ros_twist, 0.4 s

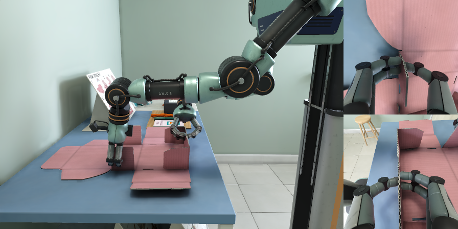R 390 -25 57, 0 77 -64, 100 1 2, 0, tips 0 -10 128, 12 5 129, -12 5 129. L 613 122 33, 14 -20 -97, -1 -98 20, 1, tips 0 12 130, 12 -7 131, -12 -6 131. Base. Camera 434 872 373, 1 -97 -24, -100 -1 0

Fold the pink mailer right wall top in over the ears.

right_twist: {linear: {x: 0.000, y: 0.000, z: 0.000}, angular: {x: 0.00, y: 0.00, z: 0.00}}
right_gripper: {position: 0.000}
right_thumb: {thumb_x: 0.000, thumb_y: 0.000, thumb_z: 0.000}
right_index: {index_x: 0.000, index_y: 0.000, index_z: 0.000}
right_middle: {middle_x: 0.000, middle_y: 0.000, middle_z: 0.000}
left_twist: {linear: {x: 0.000, y: 0.000, z: 0.000}, angular: {x: 0.00, y: 0.00, z: 0.00}}
left_gripper: {position: 0.000}
left_thumb: {thumb_x: 0.000, thumb_y: -0.039, thumb_z: -0.034}
left_index: {index_x: 0.000, index_y: 0.030, index_z: -0.026}
left_middle: {middle_x: 0.000, middle_y: 0.031, middle_z: -0.026}
cmd_vel: {linear: {x: 0.000, y: 0.000}, angular: {z: 0.000}}
